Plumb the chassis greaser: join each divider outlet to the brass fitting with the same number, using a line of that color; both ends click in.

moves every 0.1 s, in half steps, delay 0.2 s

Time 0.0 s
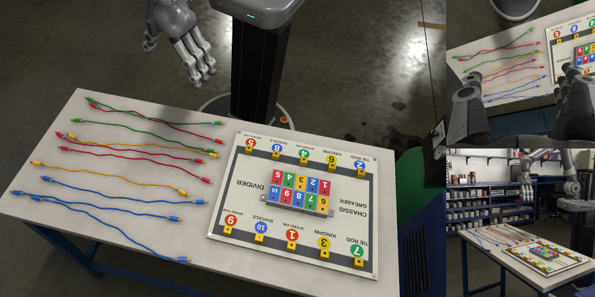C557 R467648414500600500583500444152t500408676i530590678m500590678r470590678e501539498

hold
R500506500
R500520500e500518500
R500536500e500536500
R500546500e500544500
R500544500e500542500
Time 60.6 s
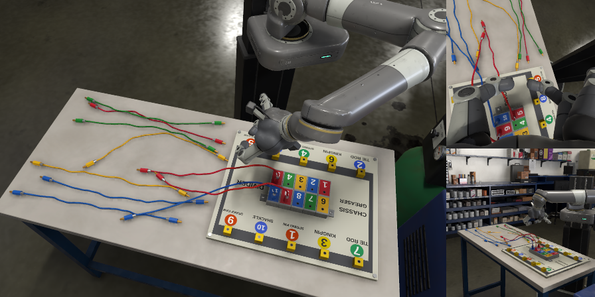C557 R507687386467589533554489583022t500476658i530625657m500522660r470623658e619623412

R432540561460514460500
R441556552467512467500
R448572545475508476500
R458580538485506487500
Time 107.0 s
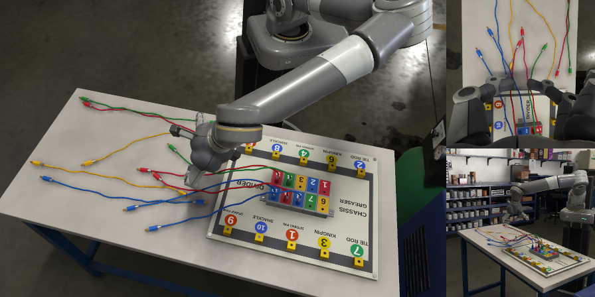C557 R474687363469593522529487595022t500476658i530625657m500522660r470624657e580601395

R423528514485504467500
R425544514485504469500
R423566516485504475500
R433582513490502483500
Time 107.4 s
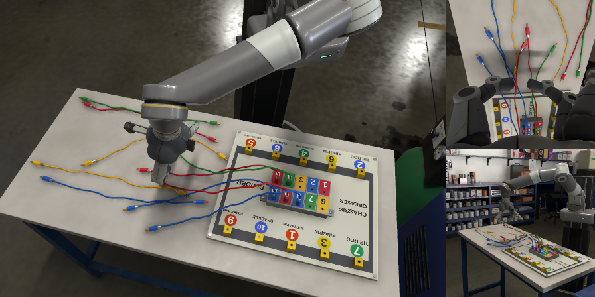C557 R458694366494599511530491595022t500476658i530625657m500522660r470624657e550596392

R451588509
R468582505
R482570504
R490550503
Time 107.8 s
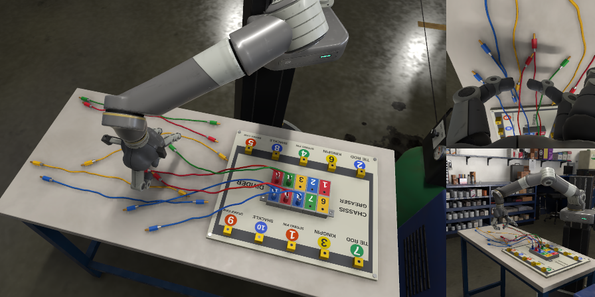C557 R445714368502600507530492595022t500476658i530625657m500522660r470624657e532606389

R496532500
R500518500
R500508500
hold
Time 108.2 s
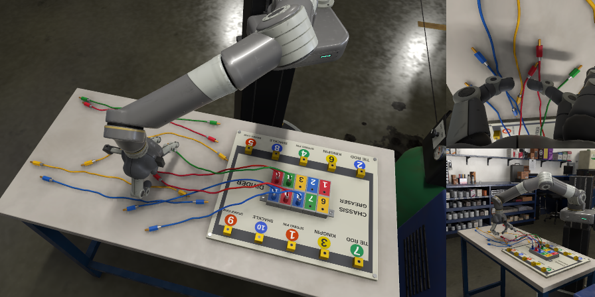C557 R444721369502600507530493595022t500476658i530625657m500522660r470624657e530610388

R500500500
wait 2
R498512498500492498500
R497524494500484498500
R497536492498482500500
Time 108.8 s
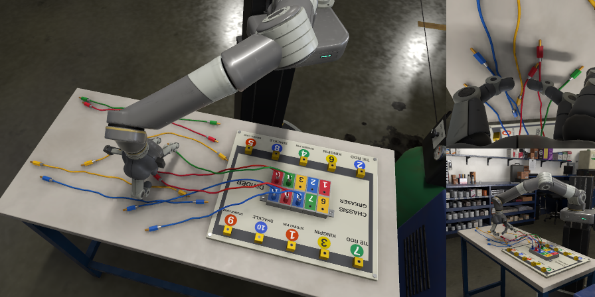C557 R444721368502600507529493595022t500476658i530625657m500522660r470624657e529611388

R499540494498484500500
R504532498
R506522499500500500500
R516512498500506500500
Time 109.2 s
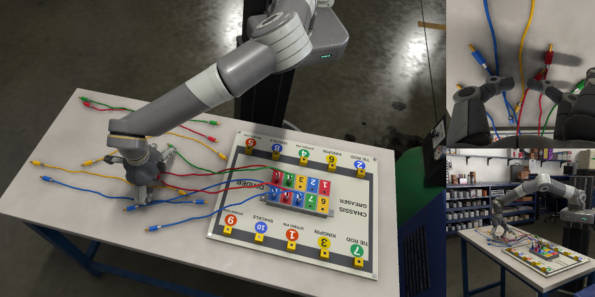C557 R444729367502600507517493598022t500476658i530625657m500522660r470624657e527614387

R528506497500508500500
R532504497500508500500
R532504499500510500500
R532502499500510500500
